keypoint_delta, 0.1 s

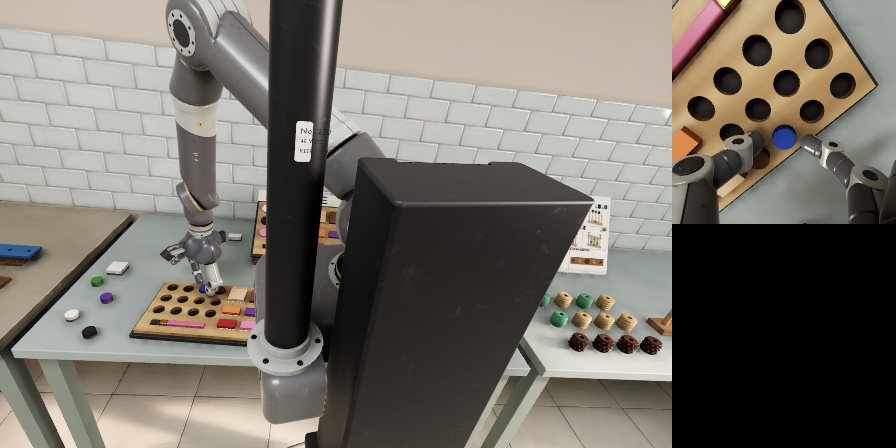R -297 642 755, -4 100 4, -71 -5 71, 39, tips 0 -34 176, 30 123 158, 0 29 178, -30 124 157. Base. Camera 689, 5 48 88, 99 -11 0

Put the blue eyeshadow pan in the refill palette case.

R514481502502500495497499504t500498500i500502498m500501500r500500500 B500500500
